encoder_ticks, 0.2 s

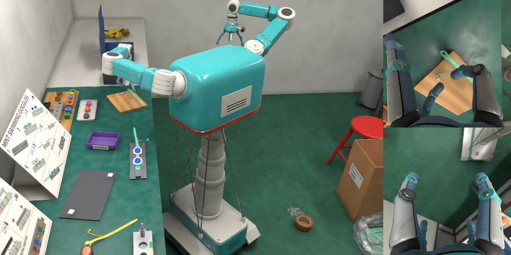R joints 116 104 -98 118 -67 94 169, 346 -420 254, -1 0 -100, 69 72 -1, 126, tips 0 -73 123, 72 0 123, 0 72 123, -72 0 123. L joints 87 35 -83 66 -86 80 -49, 567 152 55, 0 1 -100, -14 -99 -1, 22, tips 0 18 111, 95 0 109, 0 -18 111, -97 0 108. Torso joints 390. Base. Camera -1086 1114 1043, 62 -55 -55, -64 -77 4
3370,3229,931,3394,1291,3114,3976,126,0,-73,123,72,0,123,0,72,123,-72,0,123,3034,2441,1109,2803,1066,2963,1487,22,0,18,111,95,0,109,0,-18,111,-97,0,108,390,0,0,2048

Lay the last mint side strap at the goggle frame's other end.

3371,3229,932,3395,1291,3115,3977,126,0,-73,123,72,0,123,0,72,123,-72,0,123,3030,2389,1105,2730,1061,2954,1465,22,0,18,111,97,0,108,0,-18,111,-97,0,108,390,0,0,2048
